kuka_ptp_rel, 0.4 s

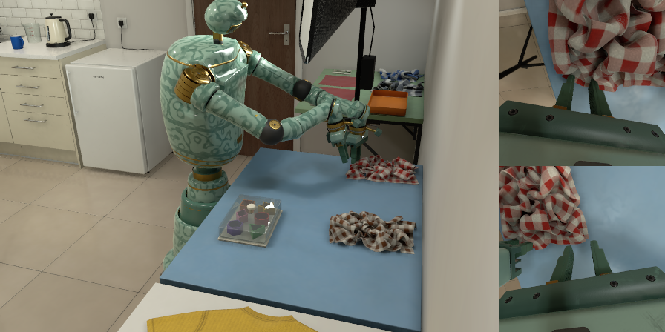R joints 69 3 -66 71 74 -108 92, 584 4 863, 31 0 -95, 1 -100 0, 29. L joints 68 12 -60 50 85 -104 44, 610 149 795, 2 -1 -100, -34 -94 0, 24. Torso joints 302. Base. Camera 777 -1720 1638, -29 86 -43, 95 31 -2

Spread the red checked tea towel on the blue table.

R: PTP_REL {A1 0.02, A2 -0.05, A3 0.00, A4 -0.13, A5 -0.02, A6 0.06, A7 -0.08}
L: PTP_REL {A1 -0.05, A2 -0.35, A3 -0.24, A4 -0.57, A5 -0.51, A6 0.33, A7 -0.20}
L: GRIP(21.2)
